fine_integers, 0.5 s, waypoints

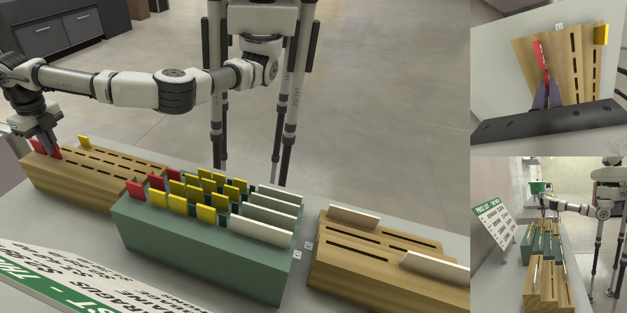R 534 -565 148, 0 -1 -100, -95 31 0, 5. Base. Camera 1110 -39 623, -77 -3 -64, -5 100 1
53394,-56476,14797,18418,-25346,71,534,0,0,0

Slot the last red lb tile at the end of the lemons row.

53276,-56430,16479,18407,-25345,48,0,-12,22,1
